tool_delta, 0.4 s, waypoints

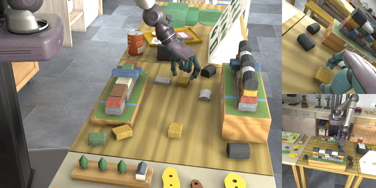R 155 586 1174, 0 100 0, 94 0 -34, 48, tips 15 16 124, 24 78 126, 6 78 125, -10 40 66, -21 40 59. Base. Camera 627, 0 49 87, 100 0 0

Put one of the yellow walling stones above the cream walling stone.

R500501523500500500501t500500500i500501500m500501500r500500500l500500500
